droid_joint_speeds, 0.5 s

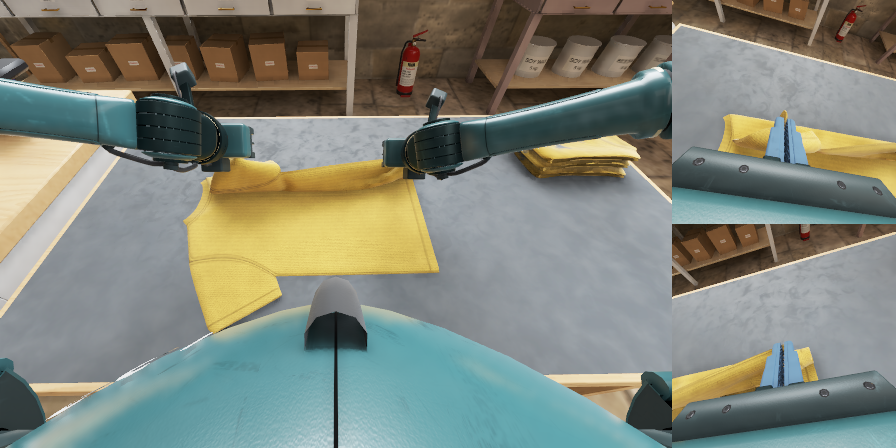R joints 104 34 -124 109 -142 58 101, 573 -140 912, 75 1 -67, 0 -100 -1, 4. L joints 114 46 -125 122 -138 61 96, 532 187 966, 75 0 -66, 0 -100 0, 3. Torso joints 360. Base. Head 0 52. Camera 104 0 1280, 62 0 -79, 0 -100 0

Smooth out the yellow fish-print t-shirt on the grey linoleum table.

[-0.10, 0.01, -0.01, 0.03, -0.23, 0.05, 0.13, 1.00, -0.16, -0.03, -0.06, 0.00, -0.27, 0.01, 0.17, 0.97, 0.001, 0.000, 0.000, 0.000, 0.00, 0.00]
